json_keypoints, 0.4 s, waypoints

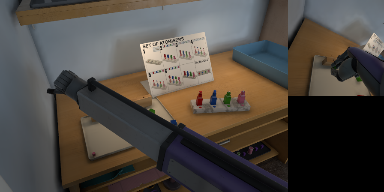R 871 75 927, 0 0 -100, 63 -78 0, 4, tips 16 38 122, 24 55 121, 6 58 123, -8 29 66, -17 31 58. Base. Camera 170 331 1466, 63 -52 -57, -66 -75 -5
{"arm": {"points": [870.7, 74.5, 1047.1, 863.9, 84.2, 927.1, 878.8, 65.9, 927.1], "thumb": [15.7, 38.0, 121.7], "index": [23.8, 55.0, 121.2], "middle": [6.0, 58.4, 123.2], "ring": [-7.9, 29.0, 65.8], "little": [-16.8, 31.1, 57.9]}, "base": [0.0, 0.0, 0.000]}

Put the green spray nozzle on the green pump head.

{"arm": {"points": [840.6, 22.2, 1135.0, 834.5, 30.3, 1015.0, 847.4, 15.1, 1015.0], "thumb": [14.7, 42.5, 119.7], "index": [22.7, 52.8, 120.5], "middle": [5.9, 52.8, 120.9], "ring": [-8.1, 28.8, 63.1], "little": [-15.9, 30.7, 59.0]}, "base": [-0.1, 0.0, 0.000]}
